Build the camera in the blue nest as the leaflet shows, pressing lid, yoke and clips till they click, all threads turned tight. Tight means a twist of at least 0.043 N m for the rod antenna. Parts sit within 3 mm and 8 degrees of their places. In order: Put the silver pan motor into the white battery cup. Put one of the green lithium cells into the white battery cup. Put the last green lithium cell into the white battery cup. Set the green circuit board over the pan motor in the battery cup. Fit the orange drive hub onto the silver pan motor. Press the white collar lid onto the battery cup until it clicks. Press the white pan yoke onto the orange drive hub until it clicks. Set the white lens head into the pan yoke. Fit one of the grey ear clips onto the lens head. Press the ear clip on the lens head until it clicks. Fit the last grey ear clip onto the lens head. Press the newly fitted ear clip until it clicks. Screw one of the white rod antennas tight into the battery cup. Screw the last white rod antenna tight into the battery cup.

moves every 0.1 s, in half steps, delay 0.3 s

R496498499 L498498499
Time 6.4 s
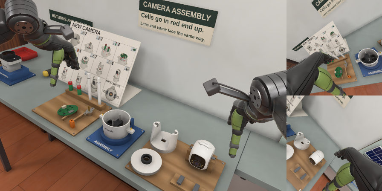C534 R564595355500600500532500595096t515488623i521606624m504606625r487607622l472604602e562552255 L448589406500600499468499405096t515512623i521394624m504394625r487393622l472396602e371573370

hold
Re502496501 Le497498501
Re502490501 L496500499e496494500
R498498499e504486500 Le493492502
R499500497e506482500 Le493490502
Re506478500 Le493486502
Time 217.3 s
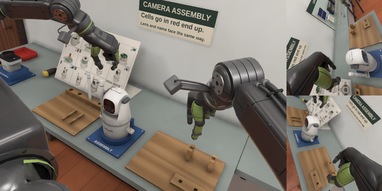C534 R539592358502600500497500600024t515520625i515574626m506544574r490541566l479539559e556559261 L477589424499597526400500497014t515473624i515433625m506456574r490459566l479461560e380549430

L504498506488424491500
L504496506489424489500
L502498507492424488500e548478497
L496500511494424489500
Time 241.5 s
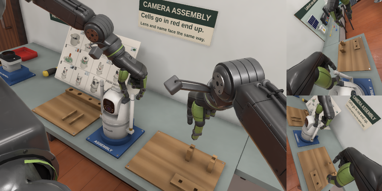C534 R539592358501600500497500600024t515520625i515574626m506544574r490541566l479539559e556559261 L500601401501600499400501506010t515471624i515435626m506457573r490460566l479460559e408522421

L497498501498422499500e542510497
L498496499500402500500
L499496497500392500500
L500498496500390500500e594476440
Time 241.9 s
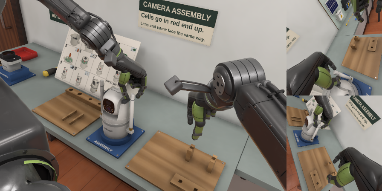C534 R539592358502600500497500600024t515520625i515574626m506544574r490541566l479539559e556559261 L500601401500600499407500464010t515471624i515435626m506457574r490460566l479461560e412519418

L497500497499390502500e592504456
L496498499499390502500e585528475
L494500500497390501500
L494500500497390501500
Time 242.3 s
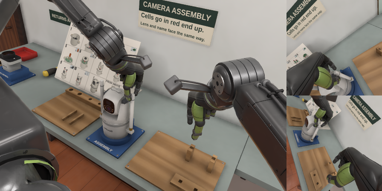C534 R539592358502600500497500600024t515520625i515574626m506544574r490541566l479539559e556559261 L500601401501600499458500409010t515471624i515435626m506457574r490460566l479461560e429515410

L496500499499390502500
L497498497499396502500e550528476
L497498497499434502500
L496498500500476500500
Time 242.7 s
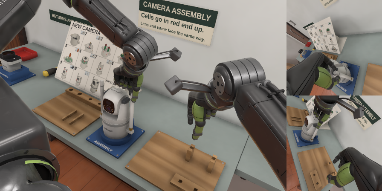C534 R539592358502600500497500600024t515520625i515574626m506544574r490541566l479539559e556559261 L500601401501600499538499408010t515471624i515435626m506457574r490460566l479461560e445520404

hold
L496498500
Lt500496500i500505500
L498498499500500500500
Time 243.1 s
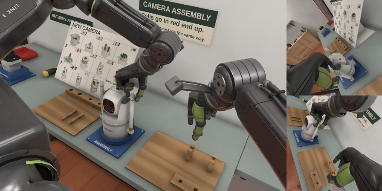C534 R539592357501600500497500600024t515520625i515574626m506544574r490541566l479539559e556559261 L500601400500600499578500438010t515471624i515435626m506457574r490460566l479461560e452524401

L497498501t500496500i500506500
Lt500496500i501506500
Lt500496500i501506500
Lt500499500i500503499
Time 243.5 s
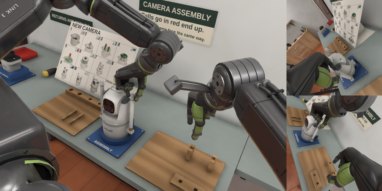C534 R539592358502600500497500600024t515520625i515574626m506544574r490541566l479539559e556559261 L500601401500600499579499438006t515468624i515438626m506457574r490460566l479461560e452524401

Lt501495498i501506497m500500499r500500499l500499499
Lt501490497i502510496m500500497r500500497l501500497
L497498501500504500500t501488496i502511496
L497498501501540498500m500500497r500500497l501500497
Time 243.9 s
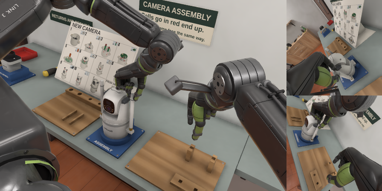C534 R539592357501600500497500600024t515520625i515574626m506544574r490541566l479539559e556559261 L500601401500600499579499438002t515467625i516442626m506457574r490460566l479461560e451524401

L497498501501584498500t501488496i502511496m500500497r500500497l501500497
L496498500501606498500i502512496m500500497r500500497
L496498500501608498500m500500497r500500497l500500498e443498547
L497498501501608498500m500500497r500500497l500500498
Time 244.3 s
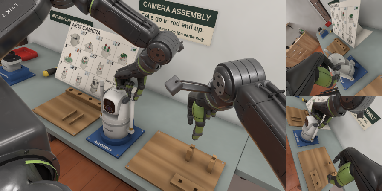C534 R539592357501600500497500600024t515520625i515574626m506544574r490541566l479539559e556559261 L500601401500600499571499429001t515466624i516443625m506457571r490460563l479461557e450523402

L499498502500608500500m500500497l500500498
L500496500502610501500m500500497r500499497l500499498e417508549
L498496499503610499500
L498498499501606498500m500499498l500499499e408530550
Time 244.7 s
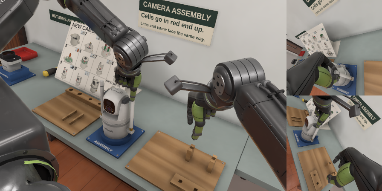C534 R539592357501600500497500600024t515520625i515574626m506544574r490541566l479539559e556559261 L499601401500600499498499400001t516465624i516443625m506456567r490460560l479461554e438521411

L498498499500604500500
L498498499500594500500m500499498r499499499l500499499
L498498499501584498500e448532525
L498498499500578500500
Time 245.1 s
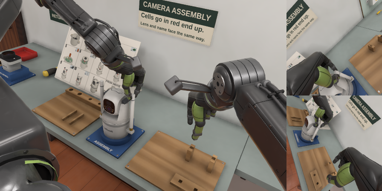C534 R539592358501600500497500600024t515520625i515574626m506544574r490541566l479539559e556559261 L500601401500600499426500433001t515465624i516443625m506456564r491459557l479460552e419525421

L498498499500574500500
L499498497500570500500r500498499l500499500e488562525
L496498499501570498500e497584529
L496498499500576500500e513598527
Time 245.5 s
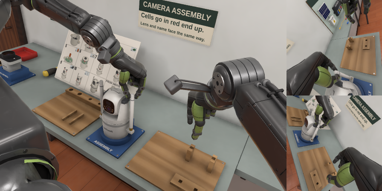C534 R539592358502600500497500600024t515520625i515574626m506544574r490541566l479539559e556559261 L500601401500600500400500492001t515465624i516443625m506455563r490458557l478459551e407532427

L496498500500586500500e536600518
L496500499500594500500
L499500497501602498500
L499500497501608498500
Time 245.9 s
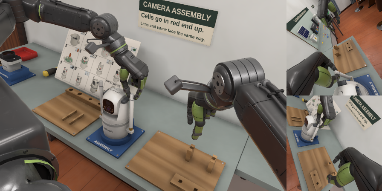C534 R539592358502600500497500600024t515520625i515574626m506544574r490541566l479539559e556559261 L500601401500600500410500543001t515465624i516443625m506455563r490457556l478458551e406549433

L499500497503610499500e596510475
L496500499502612501500e599496466
L496498500502610501500e598488458
L496500499500610500500e593484453
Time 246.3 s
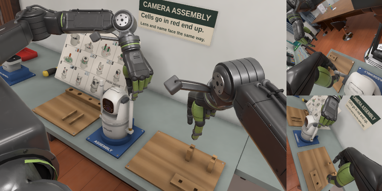C534 R539592358502600500497500600024t515520625i515574626m506544574r490541566l479539559e556559261 L500601401500600499463501593001t516465624i516443625m506455563r490457556l478458551e420561432

L496500499502610501500e580466448
L496498500503594499500e561450453
L496498500502550501500
L495498502500514500500
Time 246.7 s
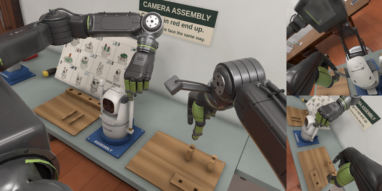C534 R539592358502600500497500600024t515520625i515574626m506544574r490541566l479539559e556558261 L500601400501600499543501590001t515465624i516443625m506455563r490457556l478458551e441559424

L495498502
hold
hold
Lt502488496
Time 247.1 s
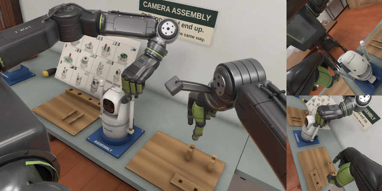C534 R539592357501600500497500600024t515520625i515574626m506544574r490541566l479539559e556559261 L500601400500600499577501564001t515465624i516443625m506455563r490457556l478458551e448553418

Lt502493498i501507498
Lt500499500i500501500
Lt500502500i500498500
Lt500504500i500496500
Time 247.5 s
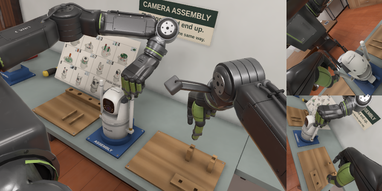C534 R539592357501600500497500600024t515520625i515574626m506544574r490541566l479539559e556559261 L500601400500600499577500564001t515465624i516443625m506455563r490457556l478458551e448553418

L497498501501480498500t500505500i499493500m500500502r500501502l500501501
L497498501500438500500t500505500i499494499m500501505r500502503l501502503e465500523
L496498500500406500500t500502500m500503506r500502507l501502506
L496498500500392500500m500501507r500501504l500501504e421498544
L496498499498390499500
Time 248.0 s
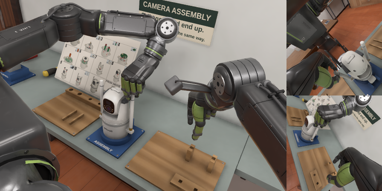C534 R539592357501600500497500600024t515520625i515574626m506544574r490541566l479539559e556559261 L500601400501600500573500569007t515469624i516438626m506455563r490457556l478458551e447553419

L498496499498390499500i500501500m500499504r500500502l500500502e403486535
L498498499498390499500
L498498499501390498500m500500502e407474518
L498498499501396498500m500500502r500500502l501500501e421460506
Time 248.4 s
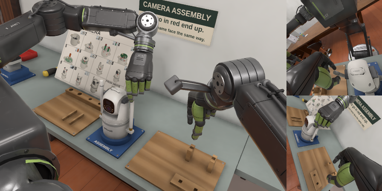C534 R539592358501600500497500600024t515520625i515574626m506544574r490541566l479539559e556559261 L500602401500600500507500600011t515471624i515434625m506457570r490459562l478460556e431552428

L499496497499406497500l501500501
L499496497498412499500e458440486
L499498497498424499500r500501501l500501501e479422472
L499498497498434499500
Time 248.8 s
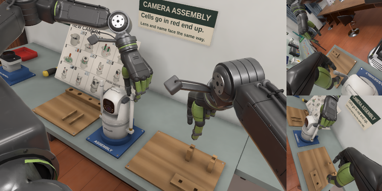C534 R539592358501600500497500600024t515520625i515574626m506544574r490541566l479539559e556559261 L500602401500600500433499574010t515471624i516435625m507457573r490459564l478460558e412546432

L499498497500438500500r500501501e512408451
L499498497500438500500
L498498499500440500500e523440457
L496498499500442500500e517484485
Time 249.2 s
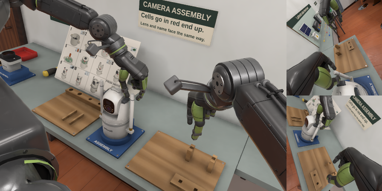C534 R539592358501600500497500600024t515520625i515574626m506544574r490541566l479539559e556559261 L500602401500600499403500526010t515471624i516435625m507457574r490460565l478461559e407530426

L497496501501444498500e516508504
L499498502501436498500e527516508
L499498502498414499500
L498498499498398499500
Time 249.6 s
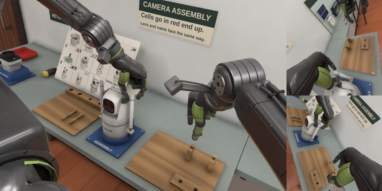C534 R539592357501600500497500600024t515520625i515574626m506544574r490541566l479539559e556559261 L500601401500600500402500482010t515471624i516435625m507457574r490460566l478461559e411518418

L500496496500392500500
L500498496500390500500
L497498497498388499500e588516466
L494498500497390501500
